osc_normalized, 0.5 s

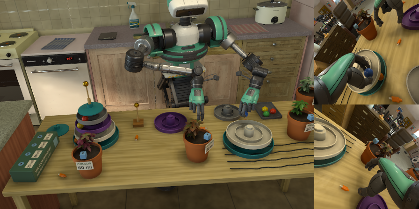R 489 -88 124, 1 0 -100, 94 -35 1, 67, tips 15 6 124, 24 88 125, 7 88 125, -10 40 66, -21 40 59. L 555 136 123, -3 3 -100, -58 81 4, 26, tips 15 -26 124, 24 -67 125, 6 -68 125, -10 -43 56, -22 -42 51. Base. Camera 1609 -597 918, -83 21 -51, 27 96 -5

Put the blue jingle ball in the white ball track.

[-0.539, -0.534, -0.107, -0.007, -0.001, -0.516, -0.39, 0.000, 0.000, 0.000, 0.000, 0.000, 0.000, 0.000, 0.000, 0.000, 0.000, 0.000, 0.000, 0.000, 0.000, 0.000, 0.098, -0.399, -0.146, -0.047, -0.034, 0.025, 0.76, 0.000, 0.000, 0.000, 0.000, 0.000, 0.000, 0.000, 0.000, 0.000, 0.000, 0.000, 0.000, 0.000, 0.000, 0.000, 0.000, 0.000, 0.000]
